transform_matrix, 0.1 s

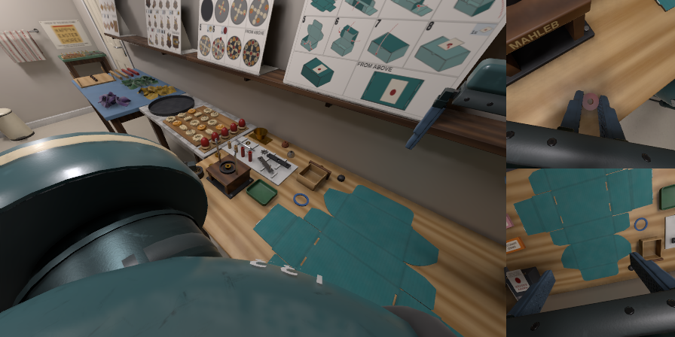R 455 -37 364, 0 0 -100, 0 100 0, 110. L 215 445 19, 36 -35 -87, -71 -71 -1, 23. Base. Head 44 44. Camera 88 57 534, 52 49 -70, 69 -72 0
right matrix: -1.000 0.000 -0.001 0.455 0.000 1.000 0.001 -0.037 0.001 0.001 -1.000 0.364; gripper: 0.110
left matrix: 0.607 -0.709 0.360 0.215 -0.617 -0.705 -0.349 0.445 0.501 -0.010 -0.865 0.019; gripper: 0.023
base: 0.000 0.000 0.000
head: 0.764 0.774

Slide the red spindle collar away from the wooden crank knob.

left matrix: 0.606 -0.709 0.360 0.214 -0.617 -0.705 -0.349 0.430 0.501 -0.010 -0.865 0.029; gripper: 0.000
